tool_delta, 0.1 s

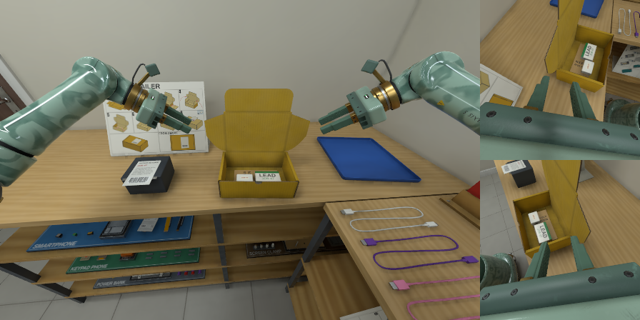R 244 197 428, -73 63 26, 22 -15 96, 36. L -162 207 449, 73 63 25, 21 14 -97, 36. Base. Head 0 37. Camera 411, 0 60 80, 100 0 0

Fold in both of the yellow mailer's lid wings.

R490550511499500500500 L509467518501500501500 B500500500
